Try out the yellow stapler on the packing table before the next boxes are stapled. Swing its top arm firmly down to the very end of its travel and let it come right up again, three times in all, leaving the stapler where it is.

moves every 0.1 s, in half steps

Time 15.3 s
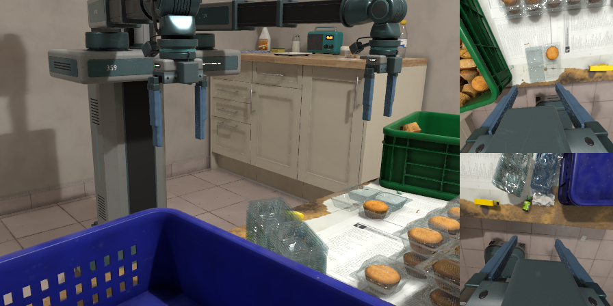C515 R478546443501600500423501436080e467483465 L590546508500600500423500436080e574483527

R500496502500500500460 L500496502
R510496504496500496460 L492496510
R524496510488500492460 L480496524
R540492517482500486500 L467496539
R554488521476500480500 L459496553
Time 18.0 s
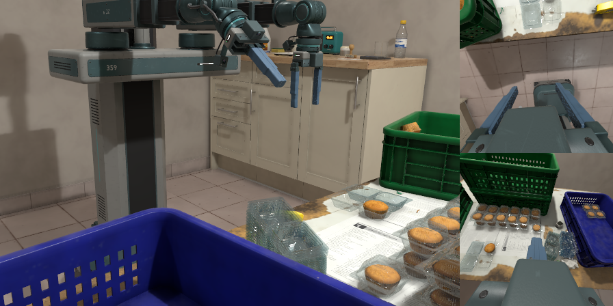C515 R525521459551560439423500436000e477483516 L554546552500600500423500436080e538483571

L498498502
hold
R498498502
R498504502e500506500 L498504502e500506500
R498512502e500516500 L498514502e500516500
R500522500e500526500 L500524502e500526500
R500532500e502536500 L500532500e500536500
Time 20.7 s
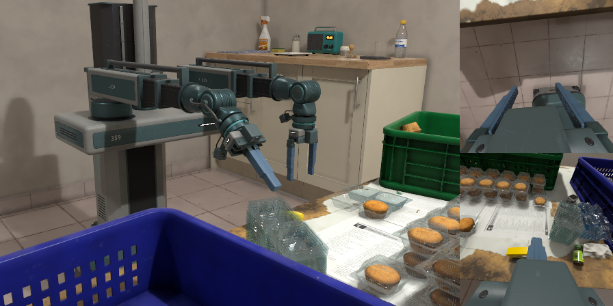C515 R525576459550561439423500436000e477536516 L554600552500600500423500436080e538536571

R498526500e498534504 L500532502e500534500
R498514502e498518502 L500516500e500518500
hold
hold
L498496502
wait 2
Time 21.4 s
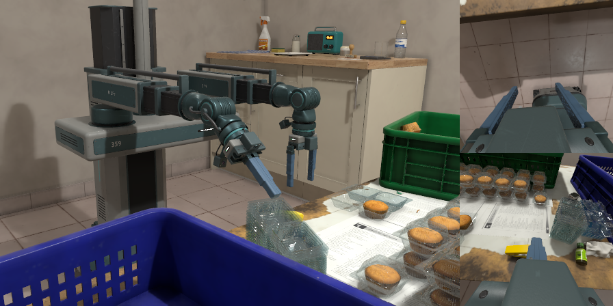C515 R525579459551561439423500436000e477541516 L554603552500600500423500436080e538541571

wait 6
R500496500
hold
hold
hold
R502518500510500508500
R502536498518500514500
R500540494520500516500
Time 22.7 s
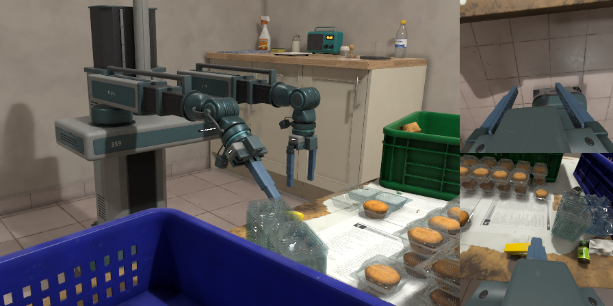C515 R525583459547567443423500436000e479541513 L554603552500600500423500436080e538541571

R492538494520500516500
R492532494518500514500
R494524496516500512500
R494522498514500512500
R496520498514500512500
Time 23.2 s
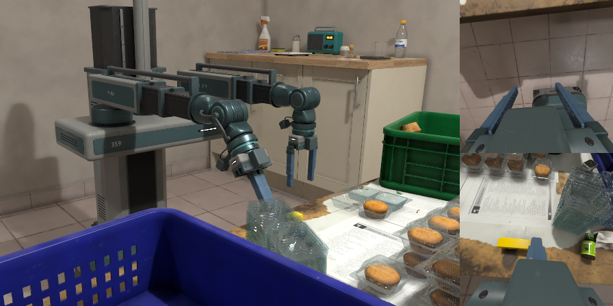C515 R524591457538580454423500436000e484541505 L554603552500600500423500436080e538541571

R498516498512500508500
R498512498508500506500
hold
hold
R500510498504500506500
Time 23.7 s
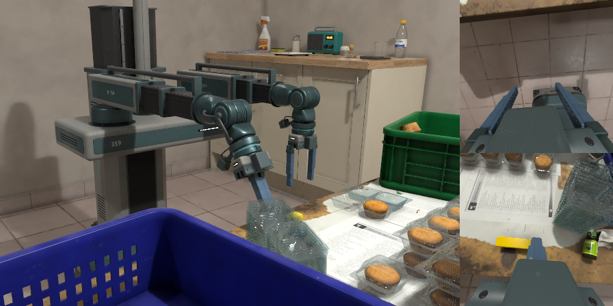C515 R524593457535584458423500436000e486540502 L554603552500600500423500436080e538540571

R500512498506500506500
R500512498506500506500
R500508498504500504500
R500500500496500498500
R500486502490500492500
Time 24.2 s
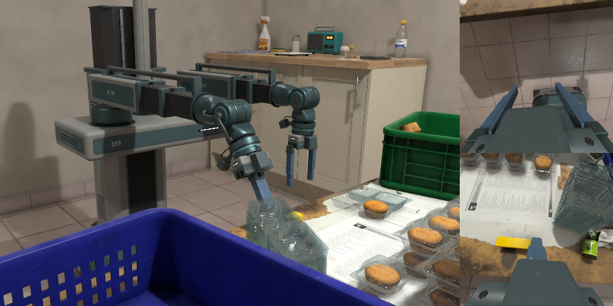C515 R524592457537582456423500436000e486541502 L554603552500600500423500436080e538541571

R502474504484500488500
R506464506480500484500
R508458508480500484500
R508462508482500486500
R504482504492500494500
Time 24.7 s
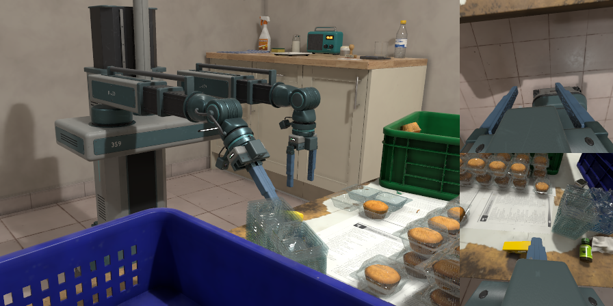C515 R526584459546569445423500436000e481541512 L554604552500600500423500436080e538541571

R498506502504500504500
R494524496514500512500
R490534492520500516500
R492536492522500516500
R494530494520500516500
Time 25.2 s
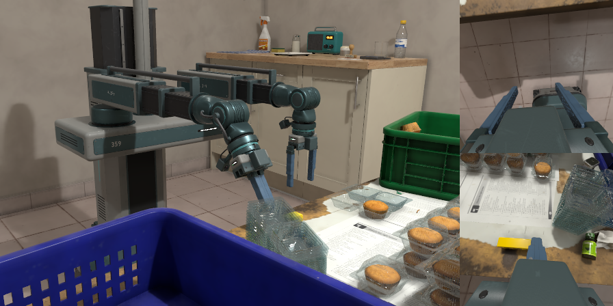C515 R524592457537582456423500436000e484541505 L554603552500600500423500436080e538541571

R498520498514500512500
R498516498510500508500
R498512498506500506500
hold
R498500500496500498500
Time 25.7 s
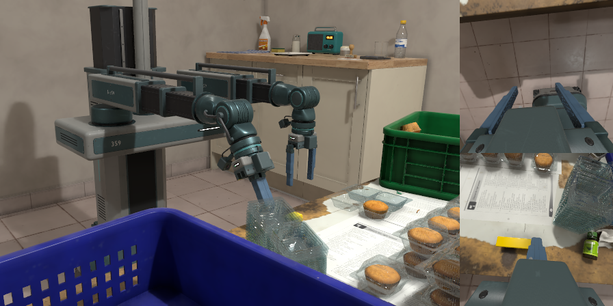C515 R524593457535584459423500436000e487540501 L554603552500600500423500436080e538540571

R500486502488500492500
R502474504482500488500
R506464508480500484500
R508458510480500484500
R506464508484500488500
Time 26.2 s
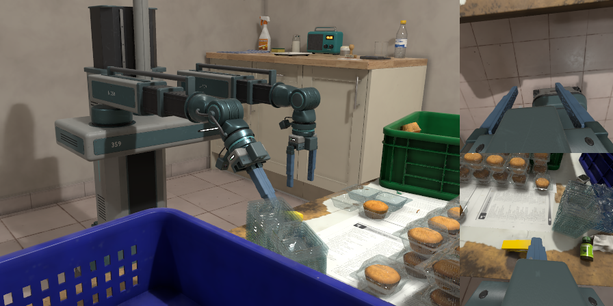C515 R525586459545571446423500436000e481541510 L554604552500600500423500436080e538541571

R502484504
R498504500504500502500
R494524496514500510500
R490534492520500516500
R492536492522500518500
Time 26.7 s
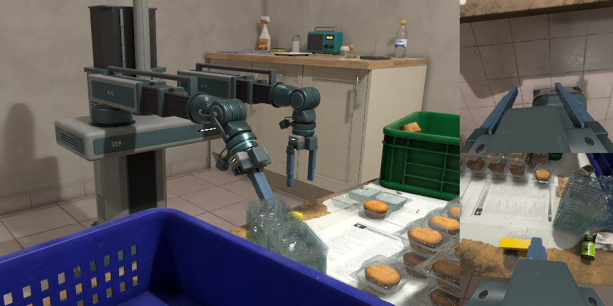C515 R524590458539579453423500436000e483541507 L554603552500600500423500436080e538541571

R496530496520500516500
R498520498514500512500
R498516498510500508500
R498512500506500506500
hold
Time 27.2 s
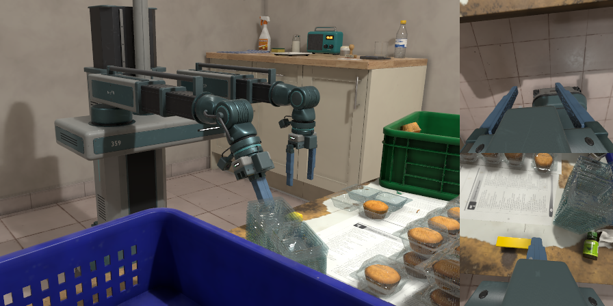C515 R524593457535584459423500436000e487540501 L554603552500600500423500436080e538540571

R500500500496500498500
R500486502490500492500
R502474506484500488500
R506464508480500484500
R508452508476500482500
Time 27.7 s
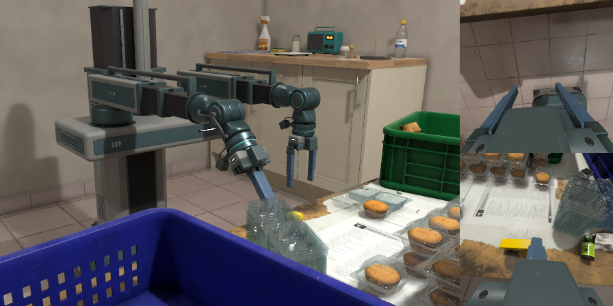C515 R525587458543574448423500436000e482541508 L554604552500600500423500436080e538541571

R506450508476500482500
R504452506478500482500
R500456504482500484500
R498470502488500490500
R498486502
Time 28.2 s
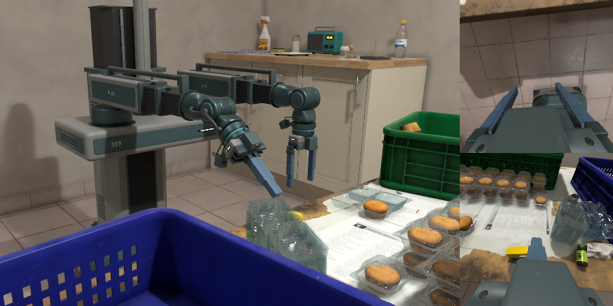C515 R526578459551559438423500436000e477541516 L554603552500600500423500436080e538541571

hold
hold
R486494518498500500540
R469492533498500498540
R455490549498500498540
R447490559496500498540
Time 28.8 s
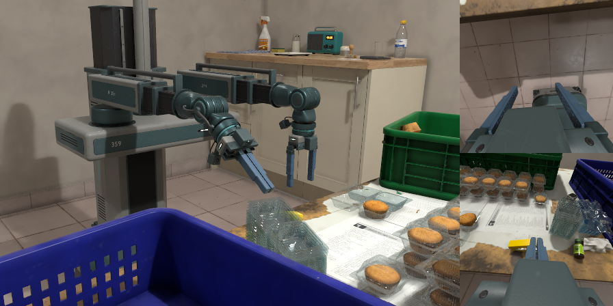C515 R520577465552558437423500436009e471541523 L554603552500600500423500436080e538541571

R443490565496500498540
R445490561498500496540
R455492549498500498540
R469494535498500498528
R484494520
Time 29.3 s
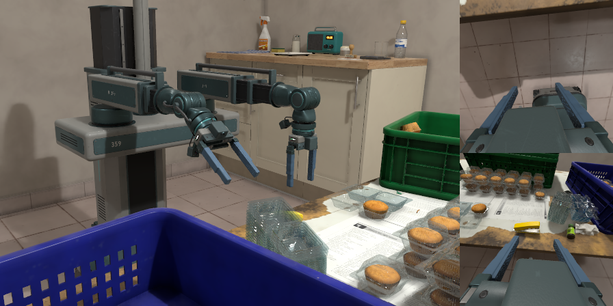C515 R508575479553555436423500436080e458541538 L554603552500600500423500436080e538541571

hold
hold
R500498500
hold
hold
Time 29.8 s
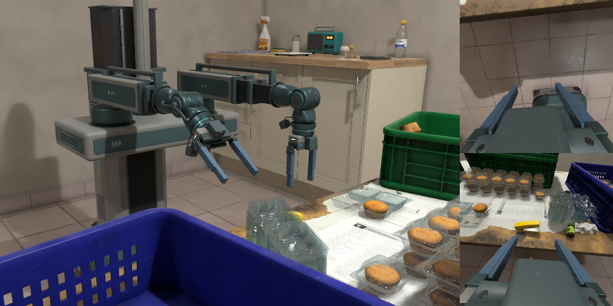C515 R507575480553555436423500436080e457541539 L554603552500600500423500436080e538541571

hold
hold
hold
hold
hold
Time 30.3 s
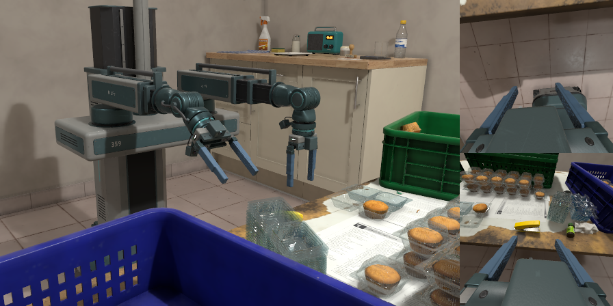C515 R507575480553555436423500436080e457541539 L554603552500600500423500436080e538541571

done
